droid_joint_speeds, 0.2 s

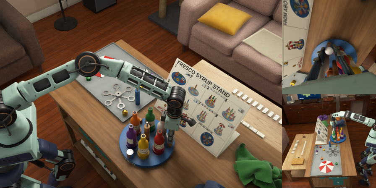R joints -12 71 -46 59 47 67 -2, 674 -100 97, 0 0 -100, -47 -88 0, 30. Torso joints 364. Base. Camera 376 -715 1184, 16 63 -76, 97 -26 -1

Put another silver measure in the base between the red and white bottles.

[-0.04, 0.00, -0.01, 0.08, 0.00, -0.11, -0.01, 1.00, 0.000, 0.000, 0.000, 0.00]
